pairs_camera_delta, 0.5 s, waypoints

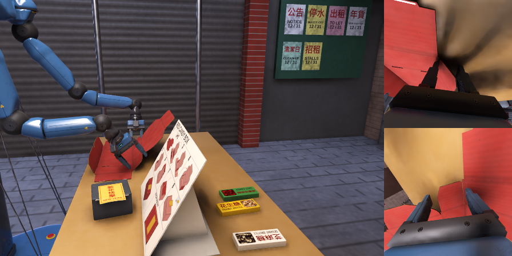R -248 141 1238, 54 72 43, -80 60 1, 82. L -314 79 1569, 8 97 -24, 98 -4 19, 44. Base. Camera 502, 1 -97 -26

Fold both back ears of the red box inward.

R: position x=+12 y=+10 z=+0 rotation rx=+7.4 ry=-11.1 rz=+19.0 grip=-8 | L: position x=-3 y=+8 z=+1 rotation rx=+0.3 ry=+0.1 rz=-0.2 grip=-1
